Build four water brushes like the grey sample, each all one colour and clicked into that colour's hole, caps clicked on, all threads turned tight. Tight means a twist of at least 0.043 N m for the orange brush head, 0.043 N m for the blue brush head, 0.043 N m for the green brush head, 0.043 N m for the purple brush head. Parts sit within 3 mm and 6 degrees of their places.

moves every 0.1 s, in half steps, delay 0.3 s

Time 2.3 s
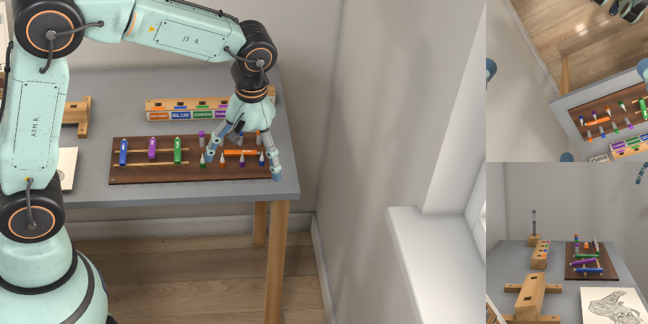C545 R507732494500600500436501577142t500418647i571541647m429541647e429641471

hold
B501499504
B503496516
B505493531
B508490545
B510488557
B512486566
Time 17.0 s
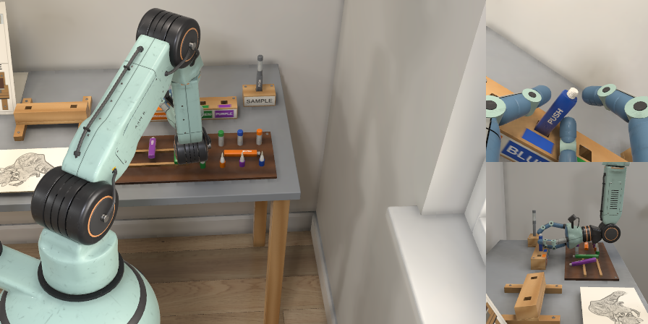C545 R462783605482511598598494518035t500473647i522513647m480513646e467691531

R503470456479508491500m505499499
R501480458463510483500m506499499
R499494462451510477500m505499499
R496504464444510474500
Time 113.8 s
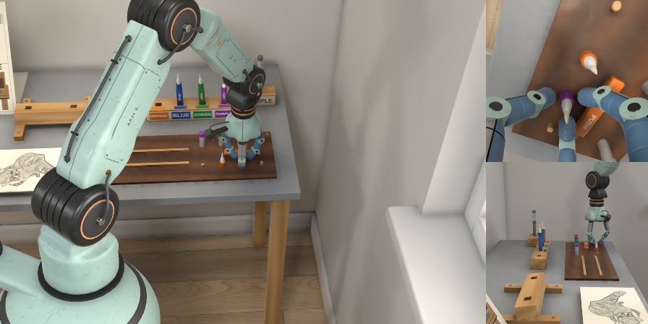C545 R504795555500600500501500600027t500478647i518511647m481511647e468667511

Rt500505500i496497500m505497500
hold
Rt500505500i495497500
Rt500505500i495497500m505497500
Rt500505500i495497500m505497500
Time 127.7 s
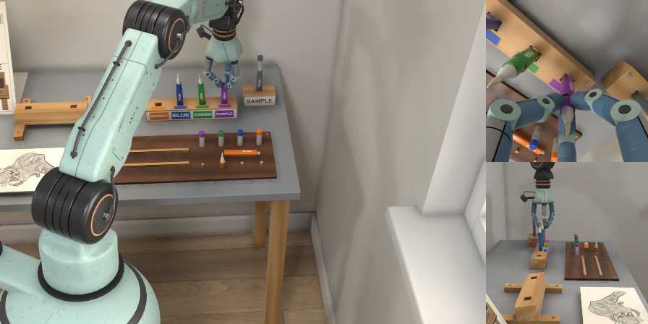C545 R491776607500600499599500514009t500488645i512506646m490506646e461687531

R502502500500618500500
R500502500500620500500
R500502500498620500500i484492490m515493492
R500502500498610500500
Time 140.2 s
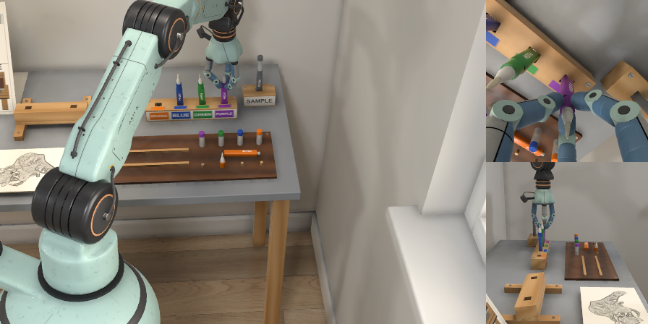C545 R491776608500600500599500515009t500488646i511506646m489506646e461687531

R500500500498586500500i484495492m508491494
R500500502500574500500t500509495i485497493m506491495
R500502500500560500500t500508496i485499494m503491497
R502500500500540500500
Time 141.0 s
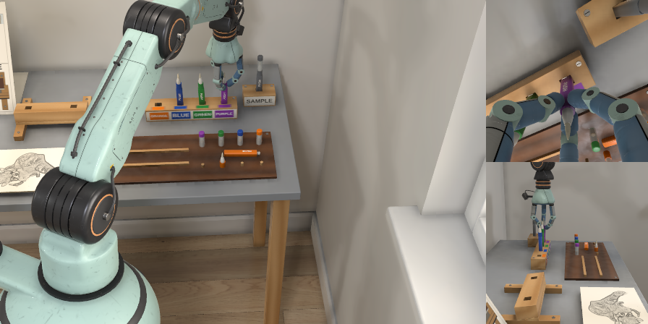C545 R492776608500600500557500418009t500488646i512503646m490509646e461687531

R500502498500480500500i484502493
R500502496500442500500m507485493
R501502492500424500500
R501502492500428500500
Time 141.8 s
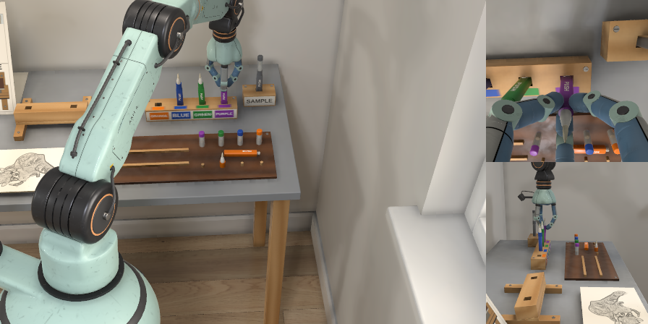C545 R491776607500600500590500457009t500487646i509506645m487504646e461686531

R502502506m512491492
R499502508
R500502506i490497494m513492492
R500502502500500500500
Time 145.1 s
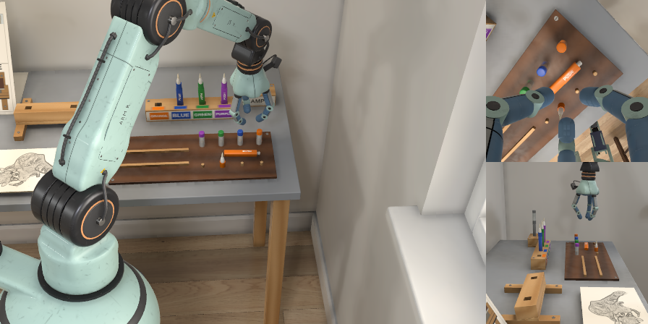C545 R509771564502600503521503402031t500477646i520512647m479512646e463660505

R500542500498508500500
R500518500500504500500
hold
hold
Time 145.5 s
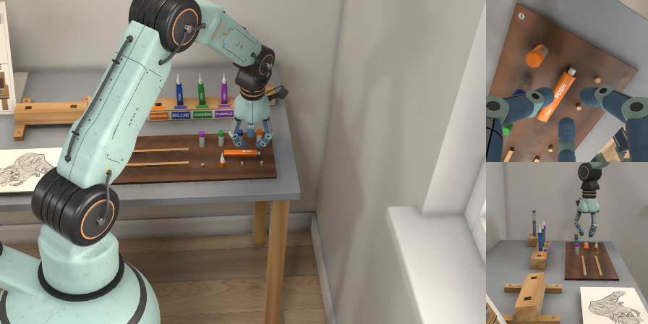C545 R509788563500600500502500400031t500477646i520512647m479512646e468668511

R498512500
R498524500
R500530500500498502500
R500532500
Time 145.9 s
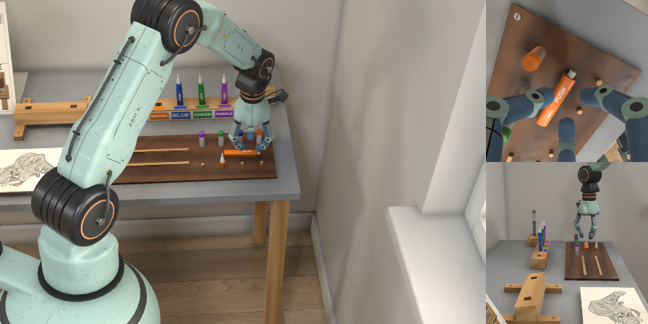C545 R509789563500600500501500400031t500477646i520512647m479512646e469669512

R500530498
R500522498
R500512498
hold
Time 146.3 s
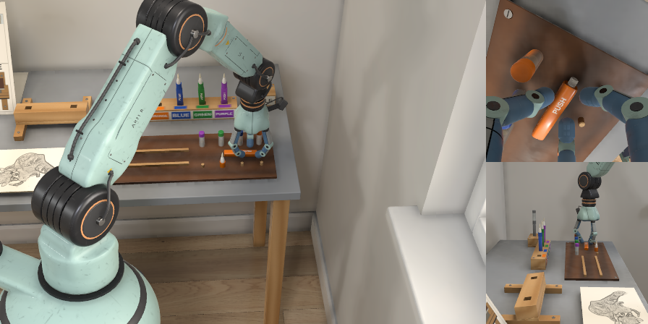C545 R509796563499600500502500400031t500477646i520512647m479512646e471672515

hold
Rt500505500i497498500m504498500
hold
Rm504498500
Rt500499500i501500500m502499500
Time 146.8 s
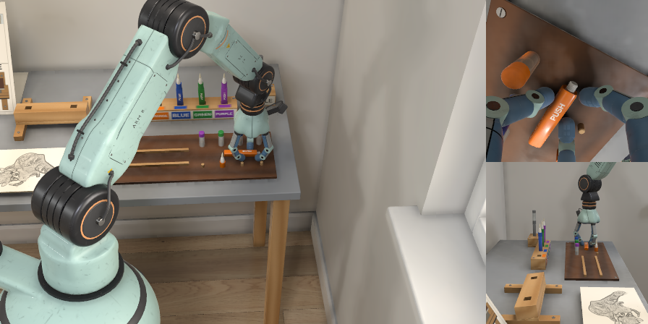C545 R509798563499600500502500400030t500477646i519511646m479511646e472674515

Rt500503498i496498498m504498498
Rt500505498i495497498m505497498
Rm504497498
hold
Ri499497499m501497499
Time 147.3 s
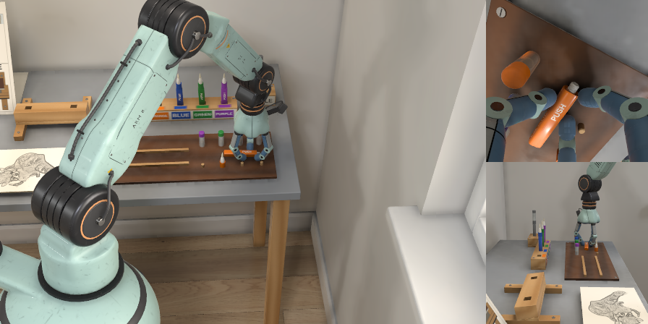C545 R509798563499600500502500400024t500480646i518511646m483510646e472674515

R500502500
hold
R500490500
R500470500500500500500
R500444500507494492500
R498426498517486481500
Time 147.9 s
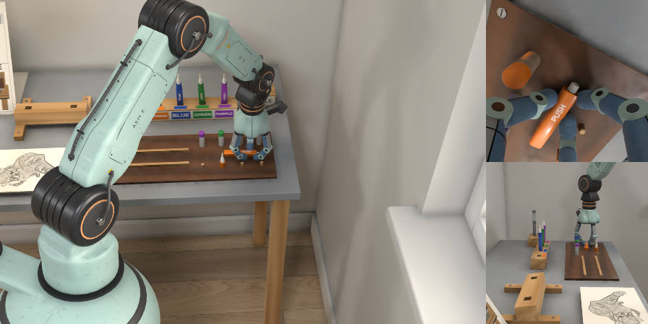C545 R509798563499600500502500400021t500480646i515510645m485510646e472674515

R492418499524476472500t500505498i500496499m500496499
R486418503526470468500
R477428511528466466500
R463446520528462466500
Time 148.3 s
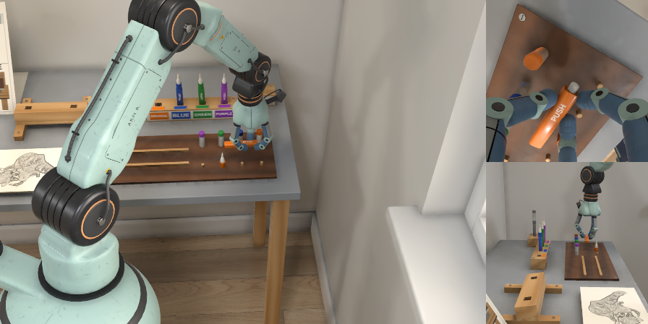C545 R509787563506600507507506400022t500480646i515510645m485510646e467665510

R452466529526458468500
R446484532524456470500
R444494534524456470500
R439500536524456472500
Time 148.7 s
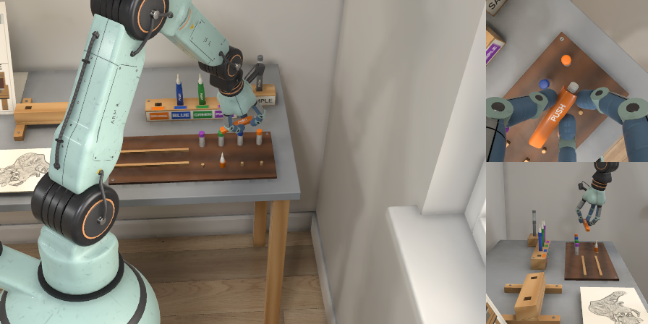C545 R505772566525592531535522409022t500480646i516509645m485509646e454652498

R435502538526458472500
R437504538528458472500
R439504540530458472500
R437504540532458472500
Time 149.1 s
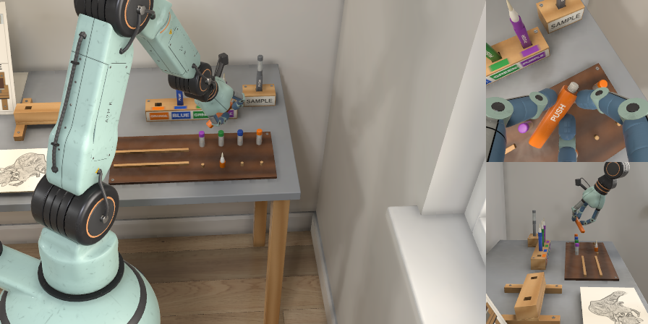C545 R493769574530577556568524431022t500480646i516509645m485509646e450649496

R435504542534462474500
R433506544538462474500
R429506549542462475500
R426506551544466477500
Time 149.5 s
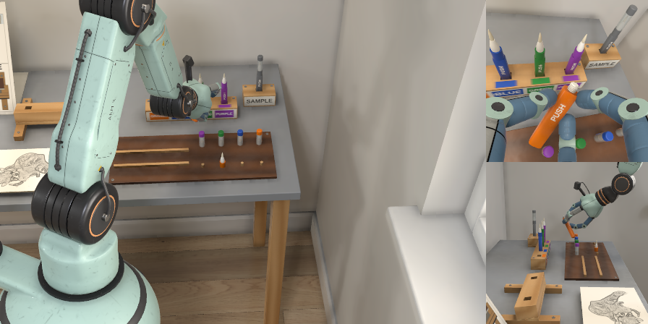C545 R478769583523556580590519461022t500480646i516509645m485509646e450654503

R426508551543470481500
R431510547541474487500
R441512540535478490500
R456518531524486494500
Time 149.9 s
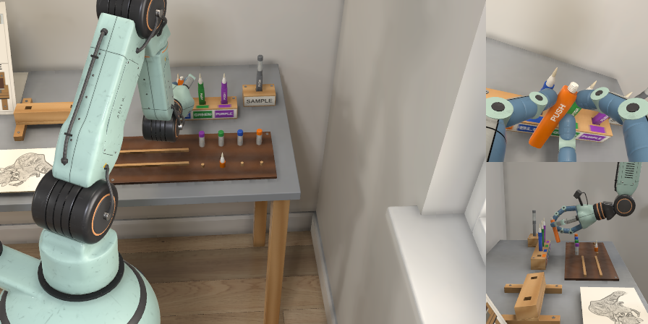C545 R462769594507527596599508490022t500480646i516509645m485509646e453667519

R473518518514492497500
hold
R498502502
hold
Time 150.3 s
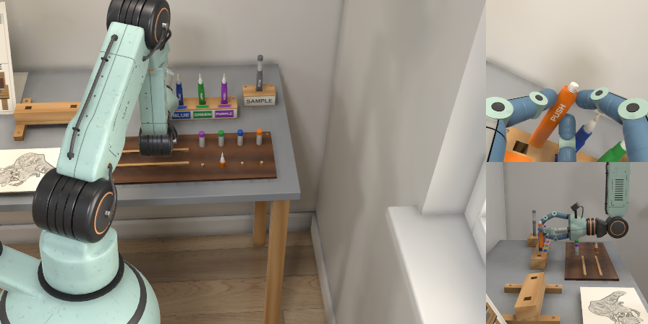C545 R449770602494503600600500506022t500480646i516509645m485509646e453683532

hold
R500510498500496500500
R500518496502492500500
R502520496502492502500
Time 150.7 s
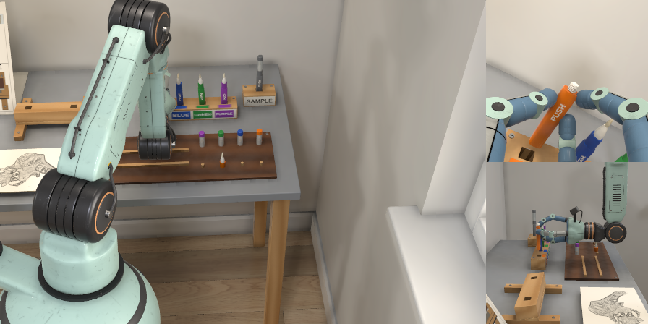C545 R447772603492500600600499508022t500480646i516509645m485509646e453685533

R502518496500494502500
R502516500500496500500
R502512506
R500512504
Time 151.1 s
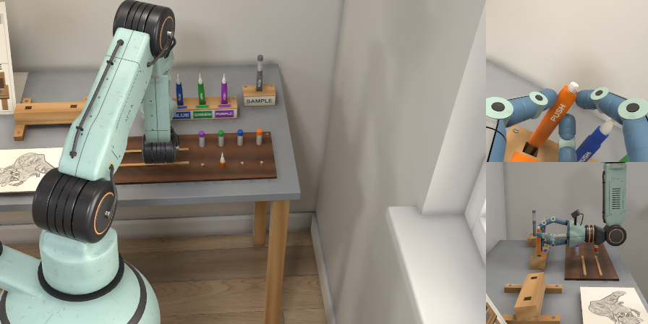C545 R447775603488500599599500512022t500480646i516509645m485509646e455689535

R498510500
R500508498
R500508498
R500506500
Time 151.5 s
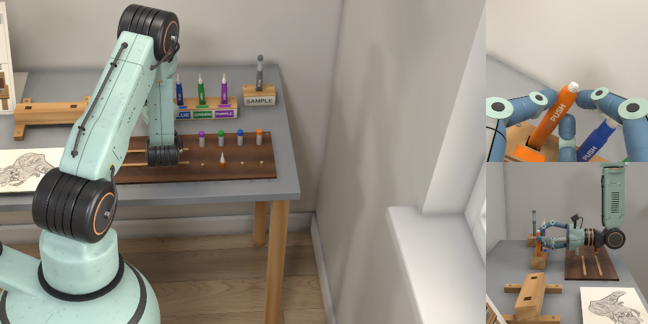C545 R447778603486500599599500514022t500480646i516509645m485509645e457692536

hold
hold
hold
R500506500494500500500t500511495i495493497m505493497
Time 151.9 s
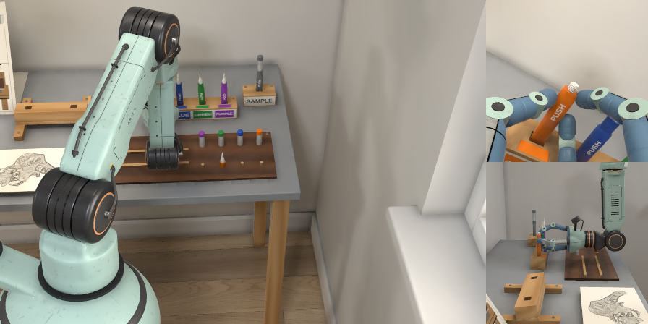C545 R447779603486499599599500514022t500480646i516509645m485509645e457693536

R500514500490500499500t500517492i487488492m513488492
R500518500490500499500t500521489i482485488m517486488
R500522500490500499500i483486489
R500524500492500497500t500522488i488487491m513486490
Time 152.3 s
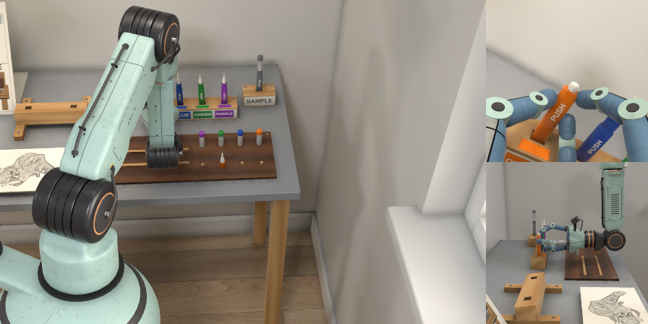C545 R447780603486502599599500514020t500480646i515509645m485509645e457693536

R500526500t500521489i491487493m509486492
R500530500496500500500
R500528498
Rt500520490i485490490m512489490
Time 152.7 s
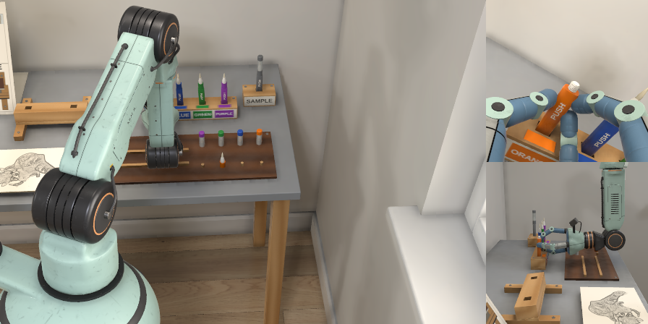C545 R447783603486507599599500514013t500481646i510507643m491508643e457693536

hold
R500510500
R502500500
R502498500
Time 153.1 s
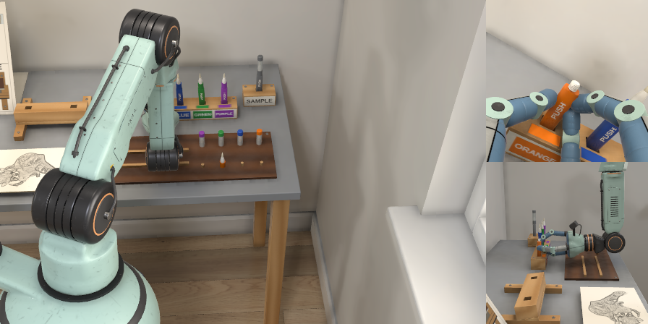C545 R447786603486507599599500514011t500481646i509508643m496508642e457695537

R502496500
R500496500
hold
hold
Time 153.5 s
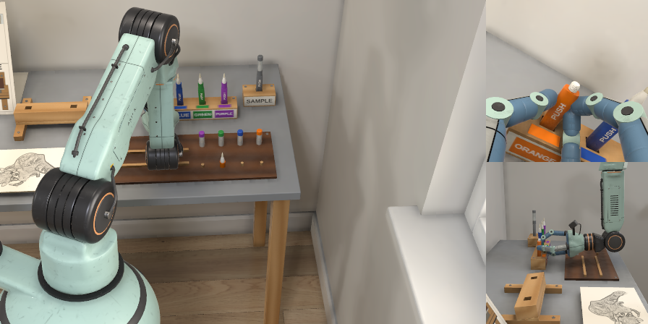C545 R447785603486508599599500514011t500481646i508508642m495508642e457694537

Rt500510496i494494496m506494496
Rt500499500i500499500m501500500
Rt500498500i502501500m498501500
hold
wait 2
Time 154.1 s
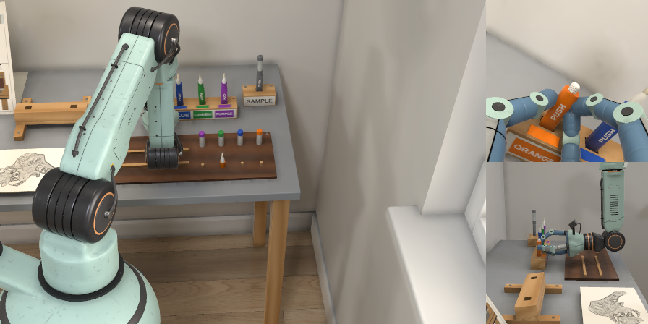C545 R447785603486508599599500514012t500480646i507509643m494509642e457693536

hold
R500498500
R500496498
R500492496i501499500
R503484488
R504470472
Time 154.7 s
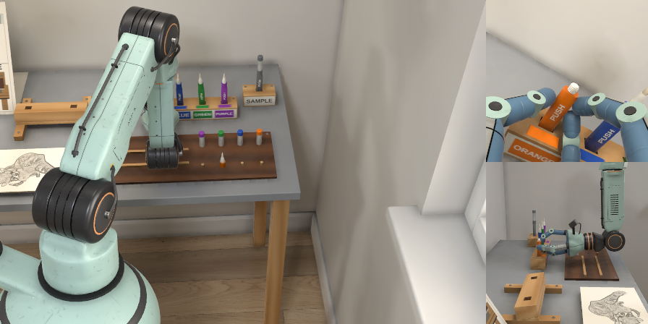C545 R447785603486508599599500514016t500478646i509510642m492510642e457693536

R515464459492504495500
R533466452479510491500t500501500i504501502m495501502
R546476449465514484500i506501503m492501503
R550490447453514479500i507502503m491501503
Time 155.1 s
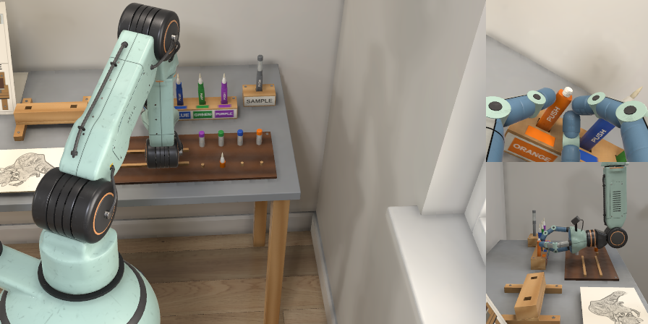C545 R448781600486508599599500514015t500479646i509509642m492510642e457689534

R552500447445516478500t500499500i506501502m493501502
R552502447441516478500i504501502m496500502
R551504449439516482500
R551504451437516488500m499500501
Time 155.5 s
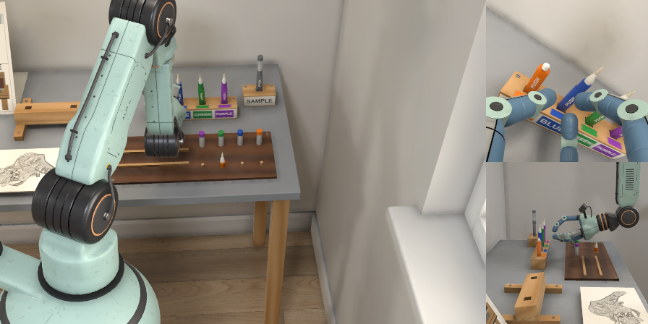C545 R457777589497532595599490506021t500479646i514510645m486510645e456670521

R551504451434516496500
R551504453436518504500
R553504455441518506500
R547504461451516513500
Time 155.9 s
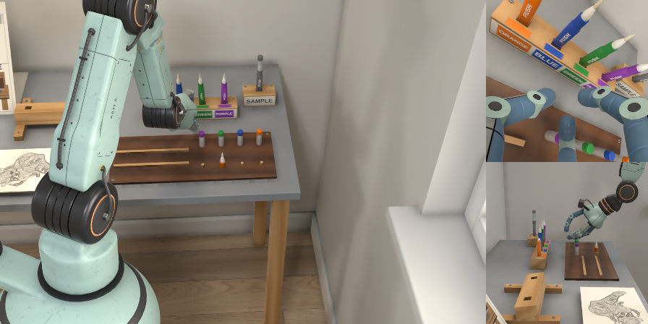C545 R469778577514568572598478502027t500478646i518511647m482511647e450654505

R542504467457516517500
R544506465459516519500
R551510457458518521500
R547514461466518522500
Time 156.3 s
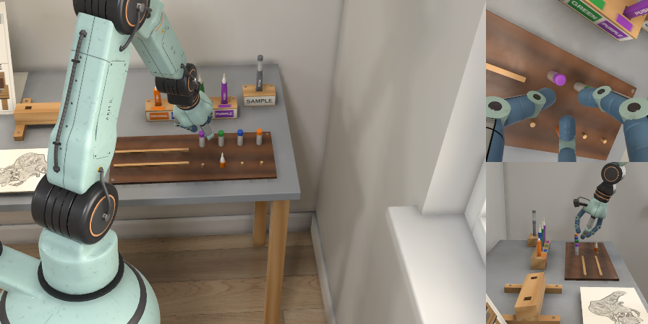C545 R480780566517592535598482498027t500478646i518511647m482511647e449651500

R538520470475514518500
R521516483485508511500
R509508493
hold
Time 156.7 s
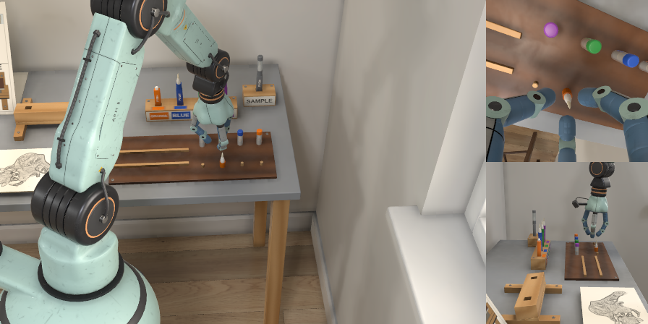C545 R489782557504600507599497489027t500478646i518511647m482511647e456655503

hold
R500504500
R500516500
R498530500
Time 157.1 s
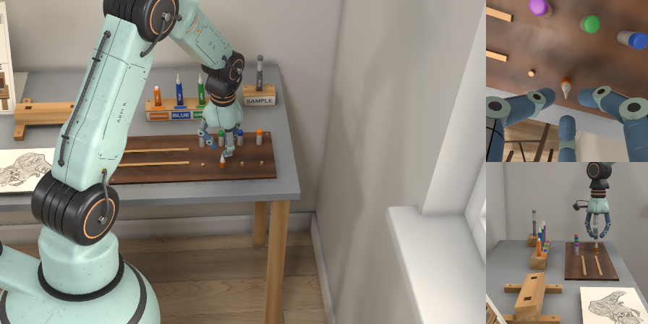C545 R492784554499600500599501485027t500478646i518511647m482511647e459658506

R498542500
R500548500
R500542500
R500532500
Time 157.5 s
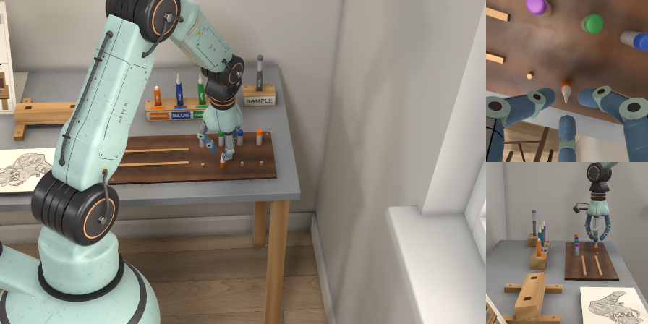C545 R492788554499600500599500485027t500478646i518511647m482511647e460660507

R500516500
hold
R500500500
hold
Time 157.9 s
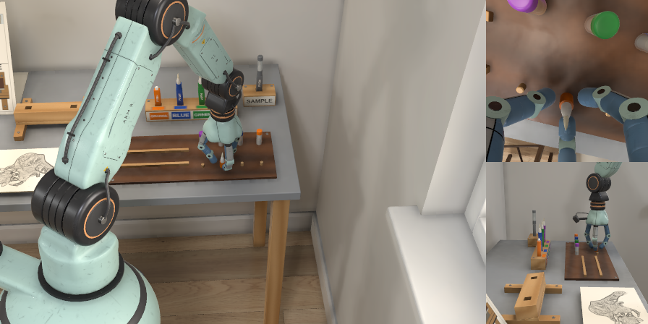C545 R492797554500600500599500485027t500478646i518511647m482511647e463665512

Rt500504500i495497500m504497500
hold
Rt500504500m504497500
Rt500504501i495497500m505497500
Rt500504501i495497500m505498500
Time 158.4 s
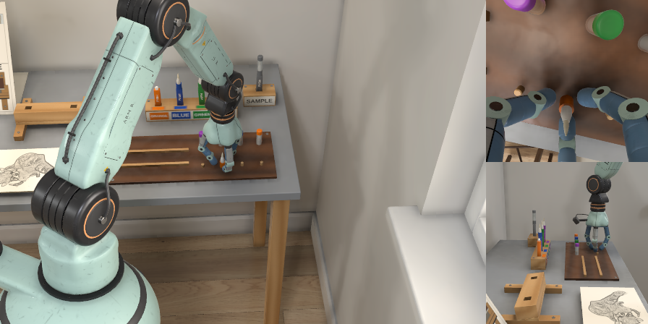C545 R492797554500600500599500485023t500480646i516510647m483510647e463665512

Rt500505500i495497500m505498500
Rt500506500m503499500
Rt500505497i493496496m506496496
Rt500509495i487492492m512492492
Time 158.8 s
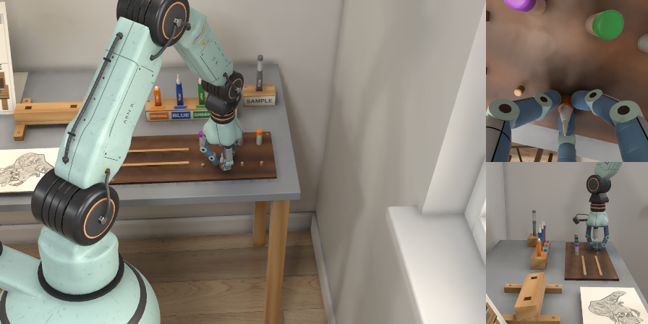C545 R492797554500600500599500485013t500485647i511507647m488507647e463665512

Rt500513492i482489487m517489488
Ri483490489
Ri484491489m516491490
hold
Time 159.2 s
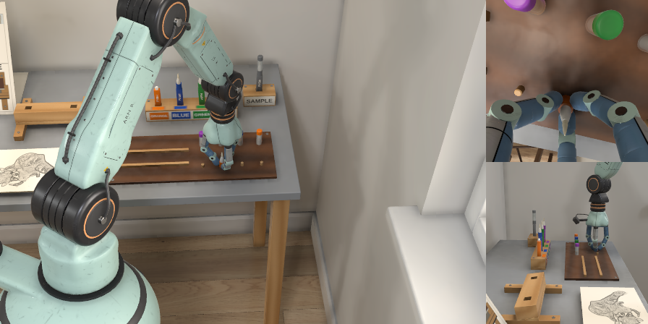C545 R492797554500600500599500485009t500486647i510506647m489506646e463665512

Ri485490490
Rt500509496i490493494m510493494
R500496500
R500478500500494500500
